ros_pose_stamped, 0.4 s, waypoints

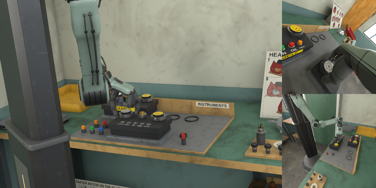R 386 402 104, 0 0 -100, 79 -62 0, 45, tips 16 12 148, 20 100 150, 8 53 81, -13 50 71. Base. Camera -476 -1279 747, 47 83 -29, 85 -51 -9
pose: {position: {x: 0.3864, y: 0.4021, z: 0.1036}, orientation: {x: -0.899, y: -0.438, z: 0.000, w: 0.000}}
gripper: {position: 0.0449}
thumb: {thumb_x: 0.0161, thumb_y: 0.0122, thumb_z: 0.1484}
index: {index_x: 0.0198, index_y: 0.0996, index_z: 0.1500}
middle: {middle_x: 0.0082, middle_y: 0.0528, middle_z: 0.0805}
ring: {ring_x: -0.0134, ring_y: 0.0500, ring_z: 0.0710}
base: {forward: 0.0000, left: 0.0000, turn_left: 0.000}

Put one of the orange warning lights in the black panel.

pose: {position: {x: 0.3881, y: 0.3998, z: 0.1155}, orientation: {x: -0.899, y: -0.438, z: 0.000, w: 0.000}}
gripper: {position: 0.0447}
thumb: {thumb_x: 0.0191, thumb_y: 0.0122, thumb_z: 0.1484}
index: {index_x: 0.0198, index_y: 0.1001, index_z: 0.1500}
middle: {middle_x: 0.0082, middle_y: 0.0520, middle_z: 0.0889}
ring: {ring_x: -0.0135, ring_y: 0.0491, ring_z: 0.0790}
